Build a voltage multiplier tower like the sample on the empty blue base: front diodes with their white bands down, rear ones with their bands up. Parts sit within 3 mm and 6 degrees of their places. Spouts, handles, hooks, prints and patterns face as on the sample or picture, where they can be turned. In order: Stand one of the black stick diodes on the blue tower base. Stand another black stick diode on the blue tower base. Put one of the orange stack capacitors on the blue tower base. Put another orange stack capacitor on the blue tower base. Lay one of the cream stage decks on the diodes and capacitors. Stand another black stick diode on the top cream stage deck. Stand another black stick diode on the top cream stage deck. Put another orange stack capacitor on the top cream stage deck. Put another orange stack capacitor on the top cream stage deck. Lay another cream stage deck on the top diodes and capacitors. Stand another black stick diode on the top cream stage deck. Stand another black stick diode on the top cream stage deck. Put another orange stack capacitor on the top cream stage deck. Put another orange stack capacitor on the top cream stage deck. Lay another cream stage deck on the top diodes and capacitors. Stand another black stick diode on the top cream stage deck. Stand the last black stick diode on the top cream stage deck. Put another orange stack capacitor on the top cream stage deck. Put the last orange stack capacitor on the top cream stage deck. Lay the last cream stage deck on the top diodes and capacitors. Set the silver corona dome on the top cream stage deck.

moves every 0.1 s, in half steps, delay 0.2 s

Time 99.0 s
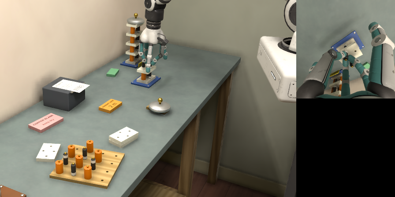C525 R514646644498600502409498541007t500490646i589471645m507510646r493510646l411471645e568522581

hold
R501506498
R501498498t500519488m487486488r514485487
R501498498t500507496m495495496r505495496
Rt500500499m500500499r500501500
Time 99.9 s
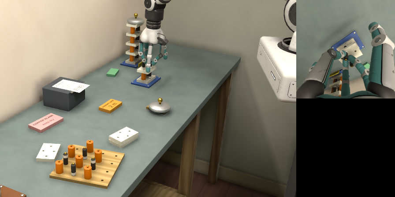C525 R515646644498600502409498541011t500488646i589471645m509511646r491512646l411471645e568522580

Rt500495500m503504500r498504500
Rt500496499r498504500
Rt500497500i508498496m501502500r499502500l492498496
R501494498i514495492m500500501l486495492
R501480498t500498501i515495490m500500501r500500501l485495490
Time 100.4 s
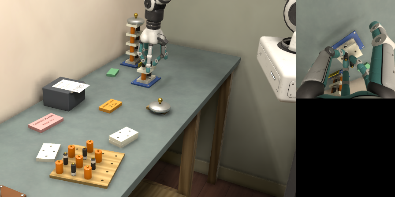C525 R515646644498600502409498541019t500484646i591470644m511515646r490515646l409470644e568522581

R501466496t500496501i513496490m501502501r498502501l487496490
R499462483t500495500i509497493m502503500r498503500l491497493
R495466462501498498500l494498495
R487476434i503499498
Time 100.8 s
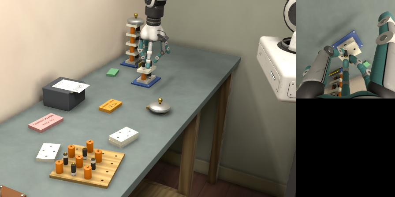C525 R514642643498600502409498542023t500480647i608465633m511516647r489516647l392465633e569520580

R481486411500496500500
R478494398l497499497
R478498393500496500500i501500499
R479500391
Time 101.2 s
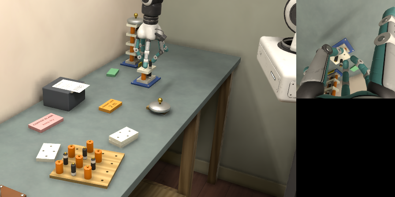C525 R511638628499600502408498539028t500477646i612464630m513518646r487518646l390464632e568511572

R478502393498496499500
R479504394i502499498
R479506394497496500500
R478506393499496502500
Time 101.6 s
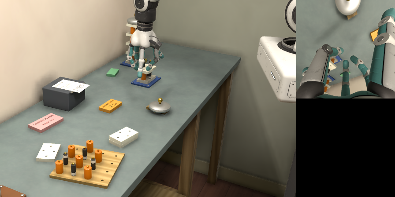C525 R505638605499600502407499537028t500477646i611464631m513518647r487518646l388464630e565504562

R477504394
R478504395500496500500
R478504395
R478504395497496500500
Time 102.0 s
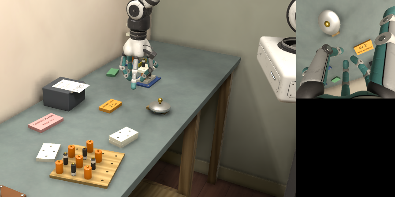C525 R500640582499600502406498535028t500477646i613463629m513518647r487518646l388464630e561501551

R479504394497496500500
R479506394
R477506394500496500500
R478506395
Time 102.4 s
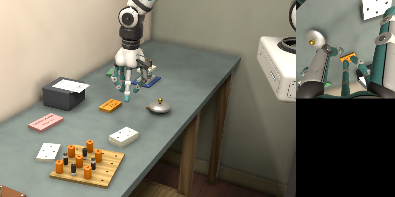C525 R495641559499600502405499532028t500477646i613463629m513518647r487518646l388464630e557500540

R478504395497496500500
R478504395497496500500
R477504397497496500500
R478504395
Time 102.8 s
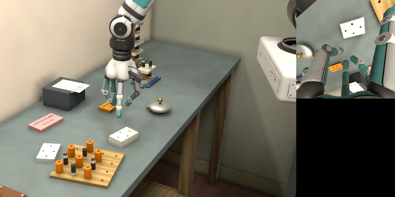C525 R489643535500600502405499530028t500477646i613463629m513518647r487518646l388464630e554501528

R478504395500496500500
R480506397500496500500
R477504397497496500500
R478504398497496500500
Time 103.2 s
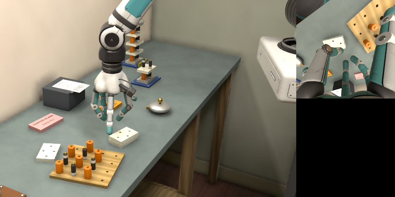C525 R484644512500600502404499527028t500477646i613463629m513518647r487518646l388464630e551504516

R478504398
R480506397499496502500
R478508398
R479508407498496499500
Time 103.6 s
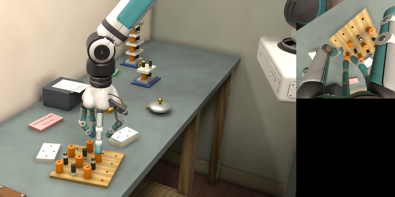C525 R478646489500600501403500525028t500477646i613463629m513518647r487518646l388464630e548509505

R483510418498496499500
R488512446
R496512473
R499506492
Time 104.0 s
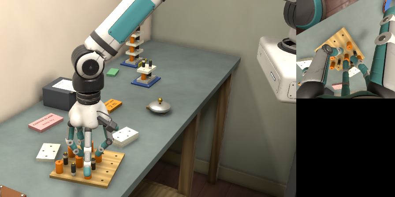C525 R474648470501600501402500522028t500477646i613463629m513518647r487518646l388464630e546517495

hold
hold
R503498503
hold
hold
